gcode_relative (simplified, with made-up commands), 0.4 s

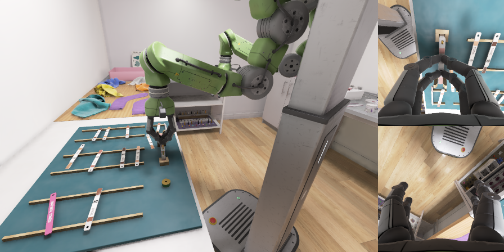R 332 -71 136, 0 0 -100, -28 96 0, 126, tips 18 -74 147, 18 74 147, -18 74 147, -18 -74 147. L 201 398 74, 0 -1 -100, 46 89 -1, 0, tips 19 6 146, 18 -7 146, -18 -7 146, -18 8 146. Base. Camera -244 660 370, 68 -59 -44, -65 -76 2

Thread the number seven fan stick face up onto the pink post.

T2 G91 G1 X0.1 Y-0.3 Z-18.2
